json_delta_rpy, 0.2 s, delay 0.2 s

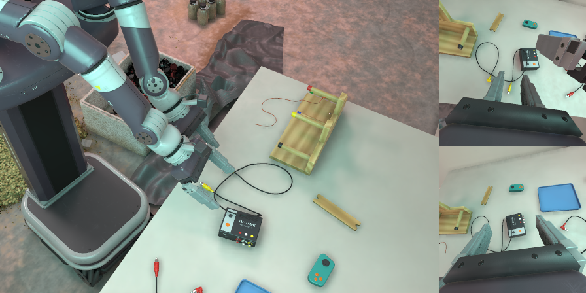R 639 32 198, 70 28 -66, 34 -94 -4, 94. L 537 110 171, 68 13 -72, 18 -98 -1, 36. Camera 973 -452 1125, -35 49 -80, 77 64 6

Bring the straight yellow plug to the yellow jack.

{}
